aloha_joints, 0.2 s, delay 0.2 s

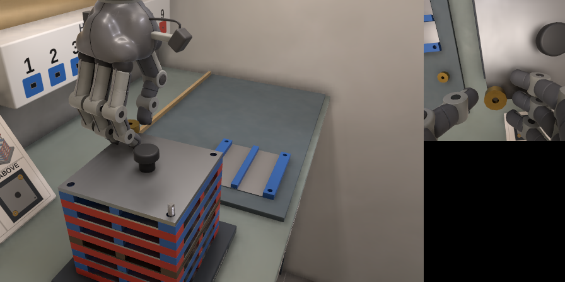R joints 12 40 46 82 -54 83 -81, 646 188 199, 0 0 -100, -8 100 0, 44, tips 0 -33 176, 30 28 178, 0 34 178, -30 28 178. Torso joints 764. Base. Camera 270 530 462, 47 -72 -51, -82 -57 4
[0.203, 0.703, 0.797, 1.431, -0.934, 1.453, -1.417, 0.29, 0.000, -0.033, 0.176, 0.030, 0.028, 0.178, 0.000, 0.034, 0.178, -0.030, 0.028, 0.178, 0.764, 0.000, 0.000, 0.000]

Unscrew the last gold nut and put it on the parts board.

[0.139, 0.660, 0.685, 1.438, -0.836, 1.420, -0.653, 0.26, 0.000, -0.033, 0.176, 0.030, 0.029, 0.178, 0.000, 0.030, 0.178, -0.030, 0.030, 0.178, 0.764, 0.000, 0.000, -0.001]
